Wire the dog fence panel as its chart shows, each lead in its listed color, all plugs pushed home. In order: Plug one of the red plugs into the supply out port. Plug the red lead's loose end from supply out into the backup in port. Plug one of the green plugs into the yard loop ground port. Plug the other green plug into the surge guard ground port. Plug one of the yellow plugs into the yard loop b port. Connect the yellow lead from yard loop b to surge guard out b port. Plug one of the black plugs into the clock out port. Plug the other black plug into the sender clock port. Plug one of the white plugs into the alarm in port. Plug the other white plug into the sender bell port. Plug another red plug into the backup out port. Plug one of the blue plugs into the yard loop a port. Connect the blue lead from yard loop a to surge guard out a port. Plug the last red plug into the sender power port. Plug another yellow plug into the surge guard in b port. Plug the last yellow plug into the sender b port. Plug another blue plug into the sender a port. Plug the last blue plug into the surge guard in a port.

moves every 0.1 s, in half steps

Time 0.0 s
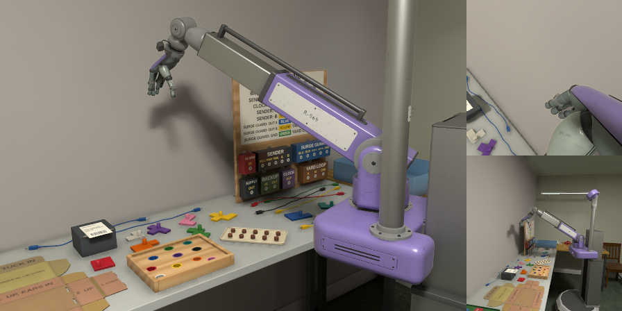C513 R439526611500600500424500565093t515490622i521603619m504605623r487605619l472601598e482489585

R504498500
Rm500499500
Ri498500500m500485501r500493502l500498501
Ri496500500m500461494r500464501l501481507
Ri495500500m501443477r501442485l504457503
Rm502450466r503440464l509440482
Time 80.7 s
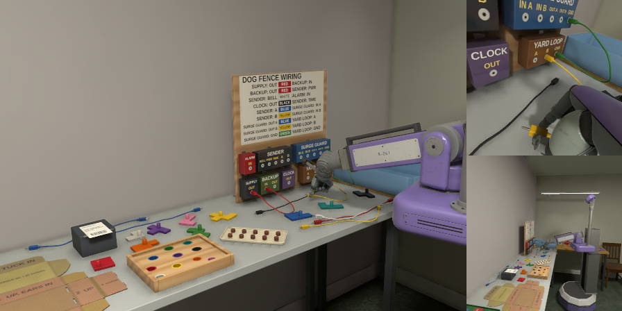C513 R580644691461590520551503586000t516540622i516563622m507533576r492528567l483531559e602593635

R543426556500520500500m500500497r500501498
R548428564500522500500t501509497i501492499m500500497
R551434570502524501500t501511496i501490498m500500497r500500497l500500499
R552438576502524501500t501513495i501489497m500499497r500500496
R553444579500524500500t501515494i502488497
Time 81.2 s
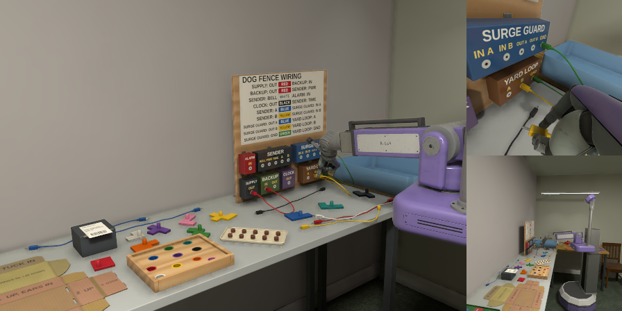C513 R592627707465590527566503575000t516540622i516563622m507533572r492529565l483531558e606579649

R555448580500524500500t501516493i502485496
R553452583500526500500i502484496m500500499l501500500
R549456585500526500500
R544462587503522499500
R535470582503520499500t501513494i502485496
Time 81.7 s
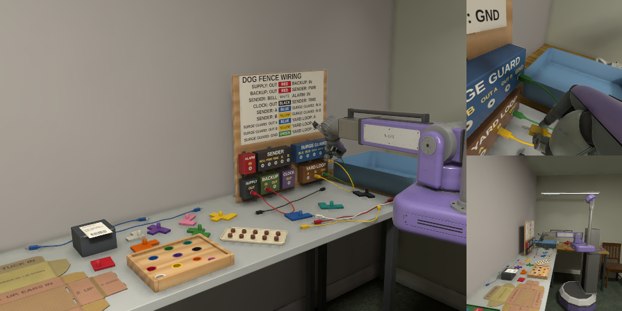C513 R605615729471590533580504560000t516541622i516563622m507532570r493529564l483531557e609570670

R525480571501514498500t501508497i501491498
R512490558500508500500t501507498i501493499
R504496540t501507498i501494499m500500501
R500498519l501500502
Rt500507497m500500502r499501500
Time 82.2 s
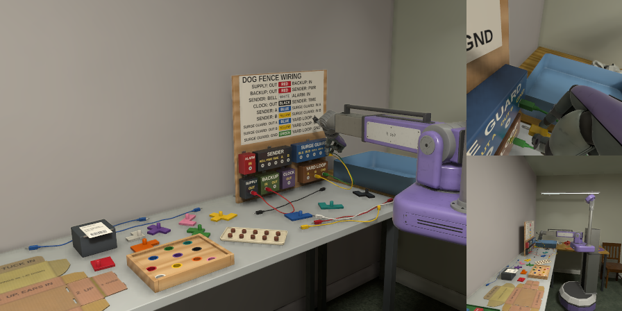C513 R608613742473590535584504554000t516540622i516563622m507533571r493529564l483531557e609568683

hold
R499498497
hold
hold
hold
R499498497
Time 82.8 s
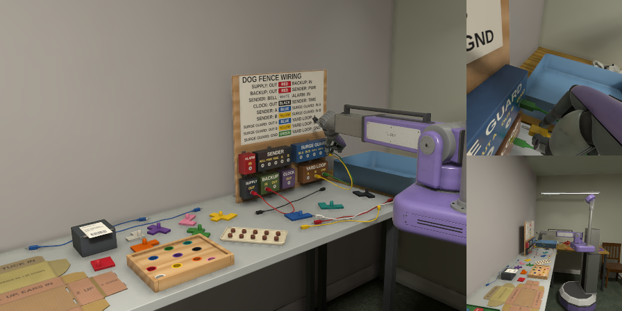C513 R608613742473590535584504554000t516540622i516563622m507533572r492529565l483531558e609568683

hold
hold
R501498498
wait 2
R498498503500498500500
R495498509
R493498512499496497500
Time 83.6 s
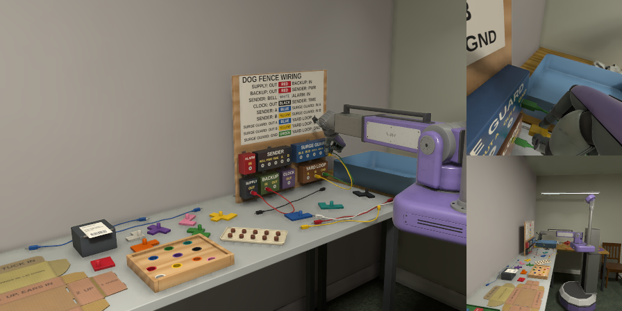C513 R607613742473590535583504555000t516540622i516563622m507533572r492529565l483531558e608568683

R491500511499496497500
R491500511
R492498509500498500500
R495498509
R495498509
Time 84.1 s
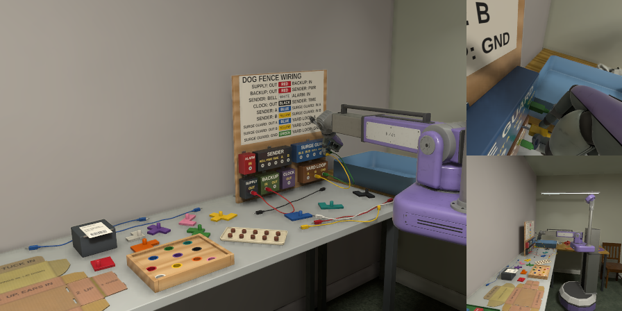C513 R605613745474590533582503557000t516540622i516563622m507533572r492529565l483531558e606568686

R493498508500502500500
R493498508500504500500
R495498504
hold
Rt501507497i501493498
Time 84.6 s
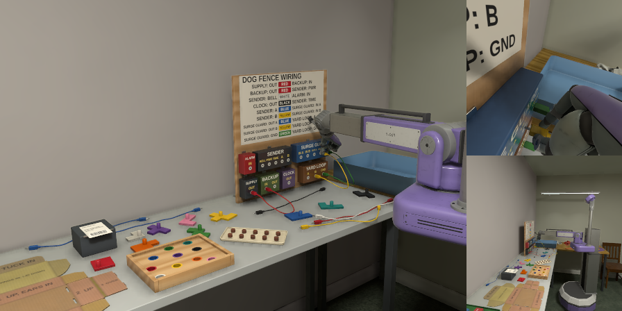C513 R604613747474590534583503555000t515540622i516563622m507533572r492529565l483531558e605568688

Rt501509497i501491498m500500499r500500498
Rt501506498i501493499
Rt502510497i502489498
R497498501t502513495i502485497
Rt502515494i502484496l501500500
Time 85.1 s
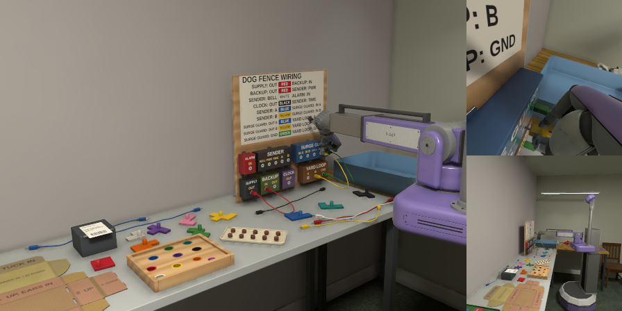C513 R603613747474590534583503555000t516540622i516562622m507533571r492529565l483531558e604568688

R495498501500502500500t503519491i503482495m500500499
R493500503500504500500t503523489i504479493
R490500505500504500500t503526487i504476492r499500498
R489500507500504500500t503527485i504472489m500500499
R486500508500506500500t504528484i503467486
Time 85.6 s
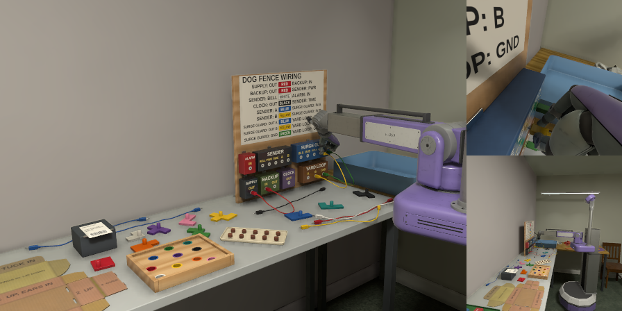C513 R602613748475591534585503553000t515542621i520563623m507533571r492529565l483531557e602568690

R484500507502506501500
R484500507502506501500t506527485
R481502508500506500500i506467487
R480502509
R480502509499502502500t509525486i506467487
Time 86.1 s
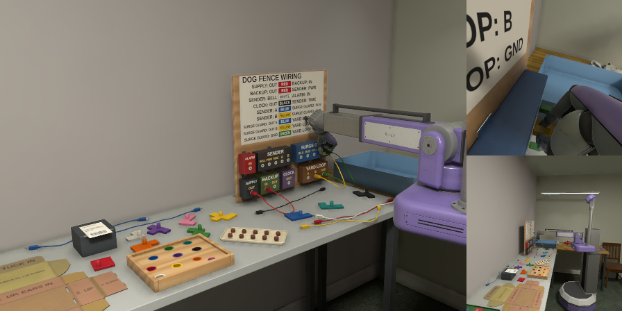C513 R600613749478591536588503548000t512544620i515565623m507533570r492529565l483531557e598568692

Rt507527484
hold
hold
hold
R484502507t510524486
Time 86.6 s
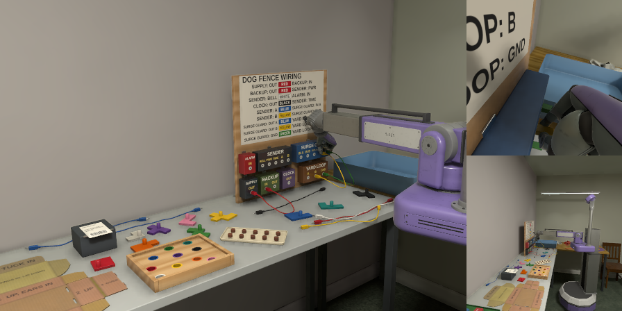C513 R600613750478591536588503547000t509546619i515567623m507533570r492529565l483531557e598568693

R483502509
R483502509
R482502510
hold
hold
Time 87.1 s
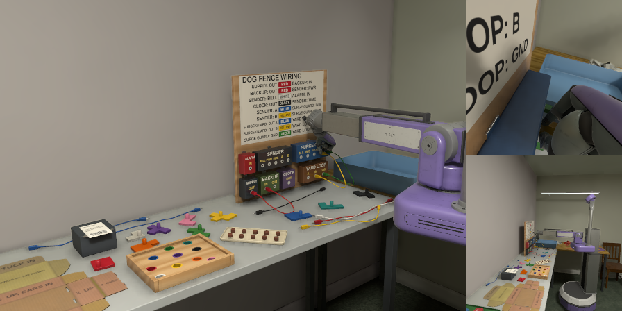C513 R599613750478591536588503547000t509547618i515567623m507533570r492529565l483531557e597568693

hold
R493502500t508518491i505472492l501500500
R499502497t503506497i502490498r500500499l501500500
R502502497t499500500i499500500r500500501l500500501
R498500499t498499500i496501500r500500501l500500501
R499500497t499499500r499500500
